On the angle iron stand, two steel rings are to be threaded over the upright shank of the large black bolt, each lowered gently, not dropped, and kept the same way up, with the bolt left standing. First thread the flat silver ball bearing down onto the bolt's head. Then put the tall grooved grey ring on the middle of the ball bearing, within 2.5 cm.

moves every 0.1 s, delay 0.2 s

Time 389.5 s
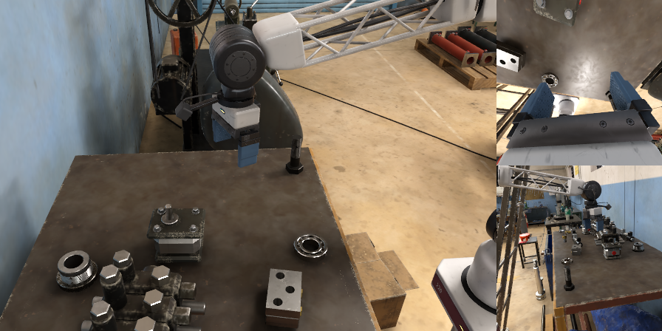C534 R495614435497600501450498586094e649539460

hold
R505503499499499502500
R512508497496499504500
R522514494493497508500
R532520492489496512500
R540524490487495515500
R543527490487495516500
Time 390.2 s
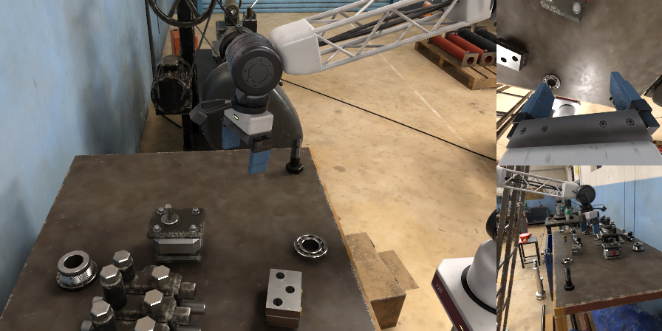C534 R504619433486599491446500584094e662537462

R544527489487495516500
R544527489487495517500
R542529488487495517500
R541530488487495517500
R535531487488495516500
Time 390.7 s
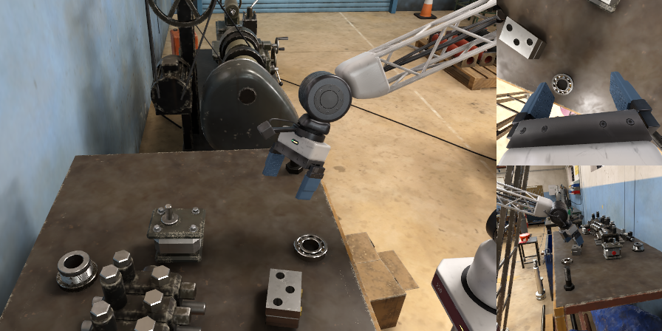C534 R526634427460585467438502579094e690535467

R527531488489496515500
R517528489492497512500
R507523491495499507500
R499515494498499503500
R498507497
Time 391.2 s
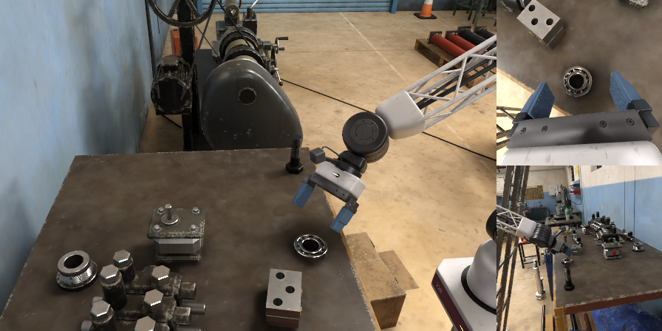C534 R538648422445568451434500575094e702540469

hold
hold
hold
R497505495
R494510489
R492518486
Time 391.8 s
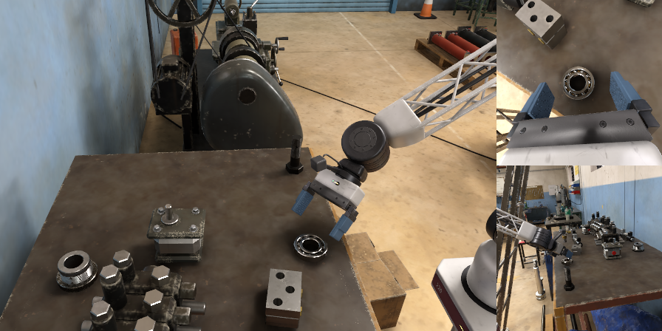C534 R538650421445567451433500574094e699541468

R492521488
R495520492
R497514496
R499508499
hold
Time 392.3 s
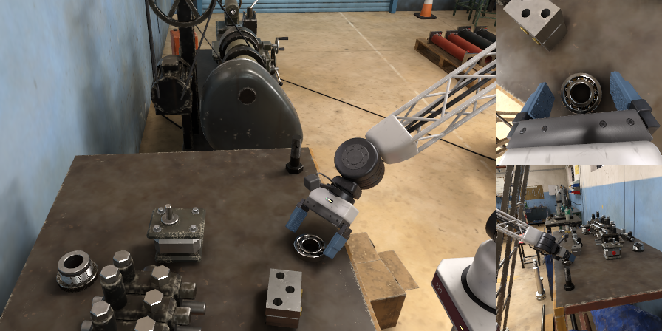C534 R534659415445567451433500574094e691543467

hold
R500500500500500500460
R500500500500500500460
R500500500500500500460
hold
R500500500500500500463
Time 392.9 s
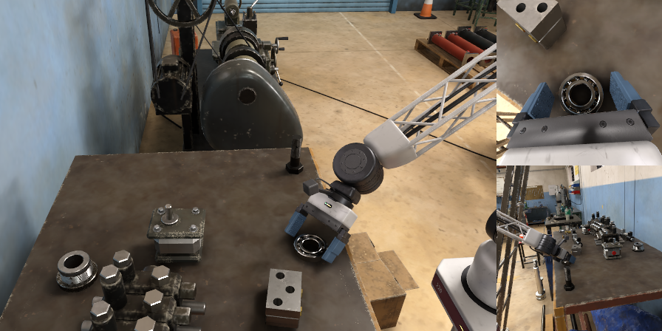C534 R534660415445567451433500574088e691543467

hold
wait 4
R500492500
R500483501
R500473505500502500500
R500468512500504500500
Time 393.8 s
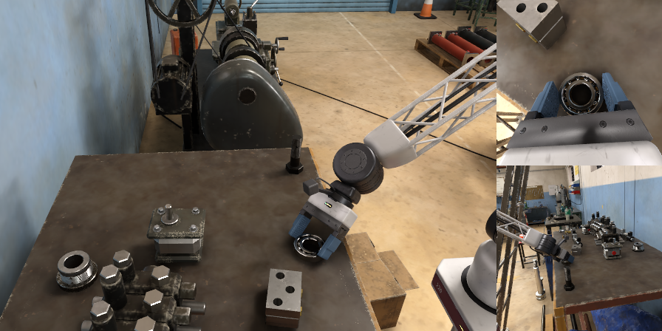C534 R534658415445567451433500574071e692542467

R499465522500506500500
R499468531500507499500
R499473540500508499500
R498477546501508500500
R498480551501509500500
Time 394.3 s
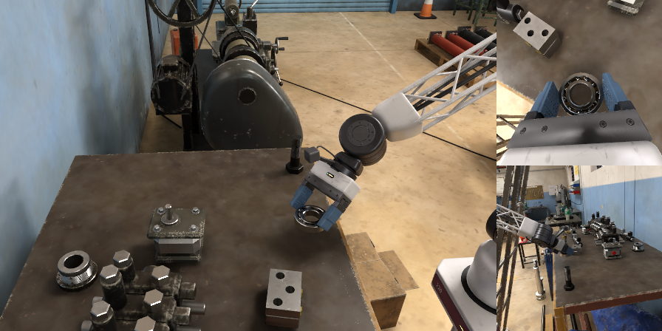C534 R534641428441568456441501581071e702538468

R498483552500510500500
R498486553500510500500
R498487553500509500500
R499488554500509500500
R498489554501509500500
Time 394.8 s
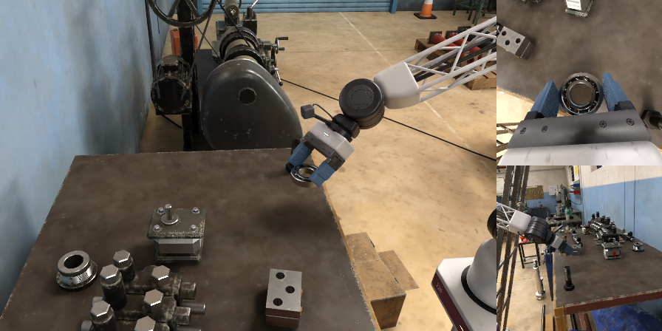C534 R533633452435568466454500589071e709537467

R498490554501509501500
R498491553500509501500
R499494551500509501500
R499498546500508500500
R499503533
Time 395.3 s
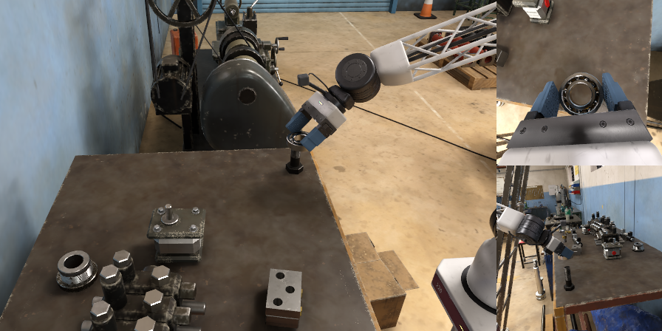C534 R532628480430567476468500595071e710536465

R499507519
R499506508
hold
hold
R500500500
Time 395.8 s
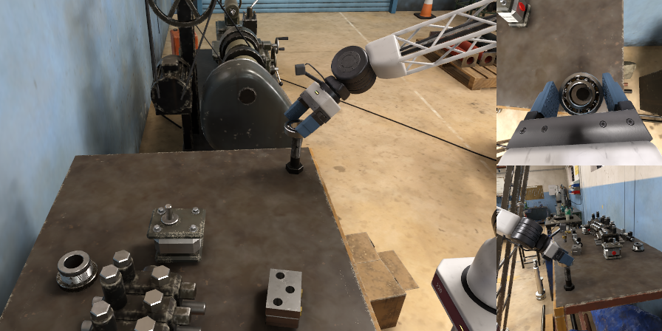C534 R532630492429567480473500596071e707536464

hold
R500504500
R500511500
R500520499
R500527499
R500531500
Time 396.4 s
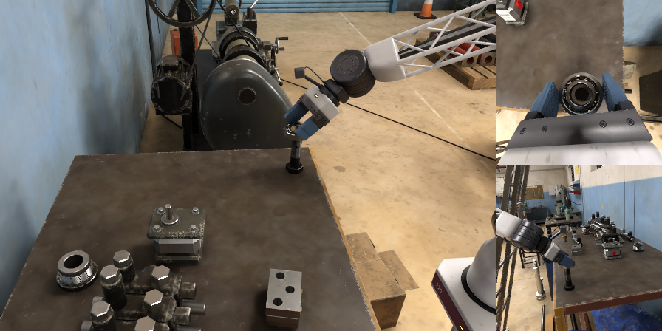C534 R532634492429567480473500596071e705537465

R500534500
R500534500
R501532500
R501526500
R500517500
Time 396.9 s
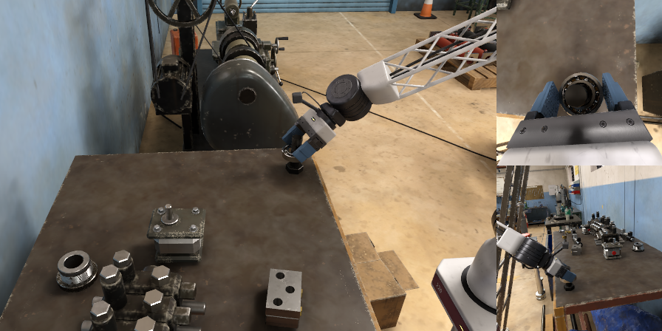C534 R531652492429567480473500596071e698539467

R500508500
hold
hold
hold
R500500500
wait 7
R500500500500500500523
hold
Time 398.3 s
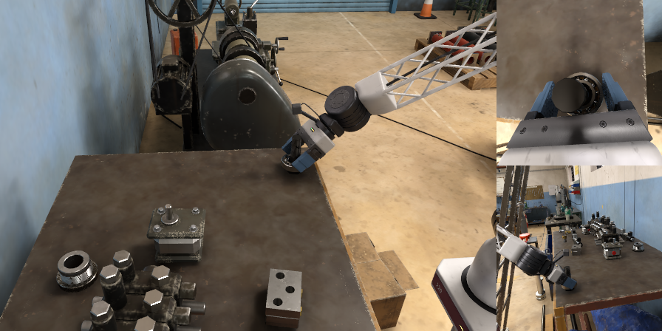C534 R532656492429567480473500596071e696541467

hold
hold
hold
hold
R500498500
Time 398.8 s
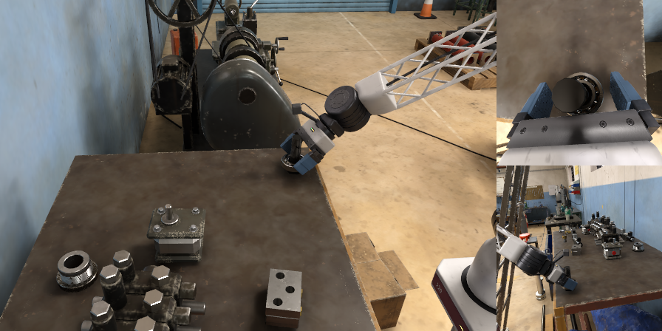C534 R532656492429567480473500596094e696541467

R502490501
R504480501
R505469500
R502463497
R494463491
R486466485
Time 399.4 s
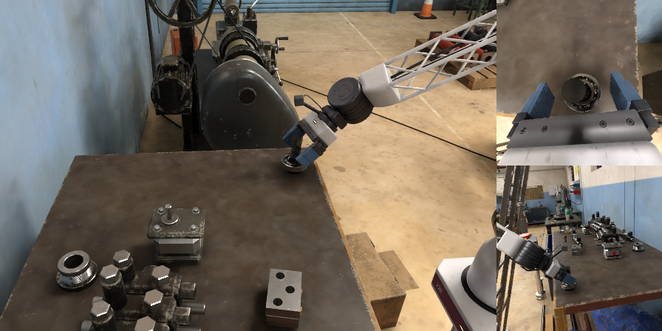C534 R533646492429567480473500596094e703538466

R476471479
R469477473501499499500
R462483468501497498500
R458486466501497497500
R456491465502497497500
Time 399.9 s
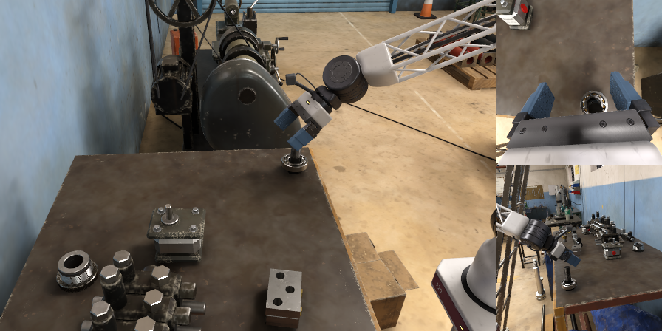C534 R522631482430568480472499596094e697535467

R455493464502496497500
R455495464501496497500
R455494464501496497500
R456494465501496497500
R455494465502496497500
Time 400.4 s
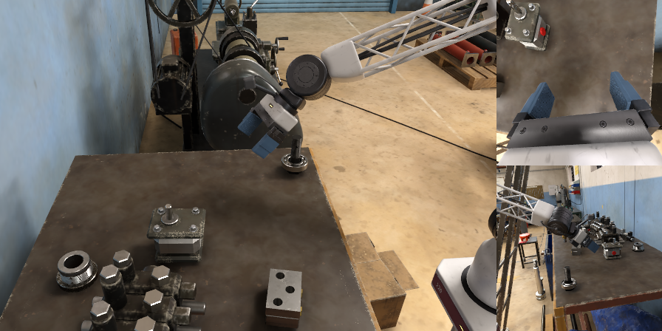C534 R499627463435573478466499594094e675535468

R455494464502496497500
R455495464501497497500
R456494465501497498500
R456495465501496498500
R455495465501496497500
